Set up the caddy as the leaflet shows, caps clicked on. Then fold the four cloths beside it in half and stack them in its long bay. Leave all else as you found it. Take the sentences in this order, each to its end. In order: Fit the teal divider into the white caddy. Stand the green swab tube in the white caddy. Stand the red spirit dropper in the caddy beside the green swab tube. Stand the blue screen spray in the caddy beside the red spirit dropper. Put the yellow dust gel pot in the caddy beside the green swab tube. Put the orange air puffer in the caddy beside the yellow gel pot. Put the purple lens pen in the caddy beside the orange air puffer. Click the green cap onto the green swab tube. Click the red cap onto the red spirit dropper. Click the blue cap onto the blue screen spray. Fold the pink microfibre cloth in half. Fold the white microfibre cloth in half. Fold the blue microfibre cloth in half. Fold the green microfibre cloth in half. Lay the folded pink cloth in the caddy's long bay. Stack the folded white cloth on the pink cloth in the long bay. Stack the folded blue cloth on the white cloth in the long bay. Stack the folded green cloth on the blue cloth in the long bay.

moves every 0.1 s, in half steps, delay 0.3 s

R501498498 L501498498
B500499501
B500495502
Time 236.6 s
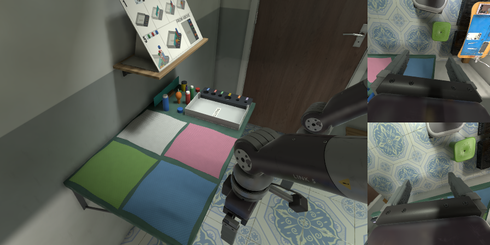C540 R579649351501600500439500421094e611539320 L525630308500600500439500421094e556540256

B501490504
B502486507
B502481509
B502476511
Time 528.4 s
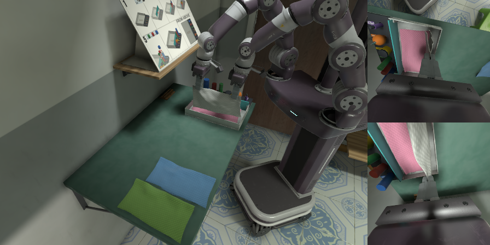C540 R514644479488599507452500412002e576547489 L553643456492600504453500412002e607544429

hold
hold
hold
hold
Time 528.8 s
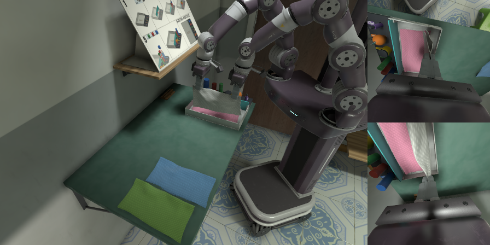C540 R514644479488599507452500412002e576547489 L554643456492600504453500412002e607544429

hold
hold
hold
hold
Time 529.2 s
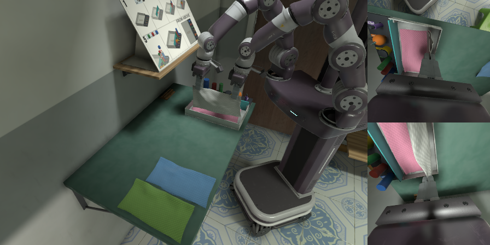C540 R514644479488599507452500412002e576547489 L553643456492600504453500412002e607544429

hold
hold
hold
hold
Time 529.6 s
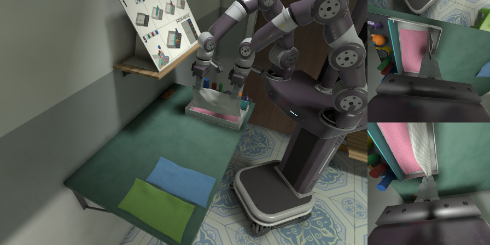C540 R514644479488599507452500412002e576547489 L553643456492600504453500412002e607544429

hold
hold
hold
hold
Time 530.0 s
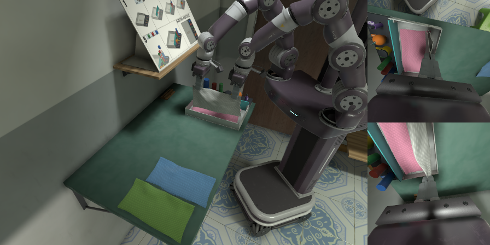C540 R514644479488599507452500412002e576547489 L553643456492600504453500412002e607544429

hold
hold
hold
R501502498 L499502497
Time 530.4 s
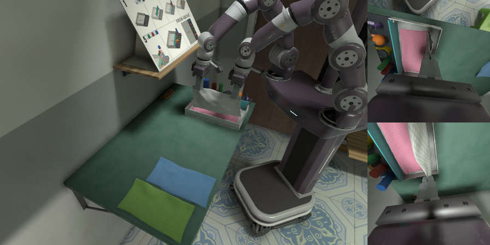C540 R514644479488599507452500412002e576547489 L553643456492600504453500412002e607544429

R497508497 L497508497
R492514497 L492512497
R492516497 L491516497
R492520497 L491520497
R494522498 L495522496
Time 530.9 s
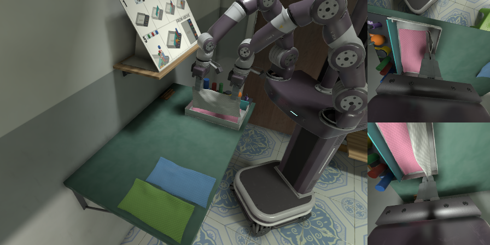C540 R513645479488599507452500412002e575547489 L553644456492600504453500412002e607544429

R500524500501500503500 L499524497
R503524503 L504524501
R506520506 L508520507
R509516511 L511516512
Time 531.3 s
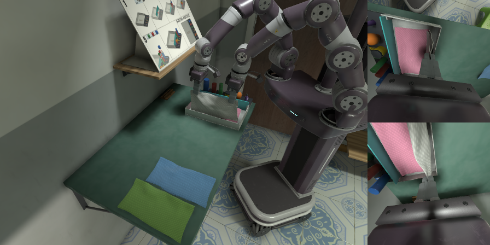C540 R512650478488599507452500412002e572550488 L551649455492600504453500412002e603546430

R513512517 L511512517500502500500
R514508520 L512510521
R514504520 L514506522500500500500
R512504519 L515506518
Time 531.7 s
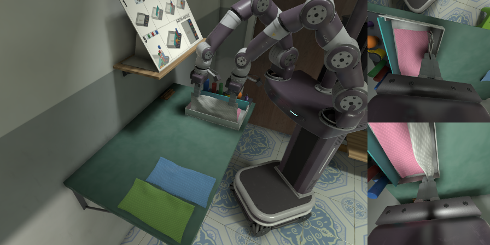C540 R513655480488599507452500412002e571551488 L552654457492600504453500412002e601548432

R509504516 L512504513
R509504510 L509502510
R507500505 L504500506
hold
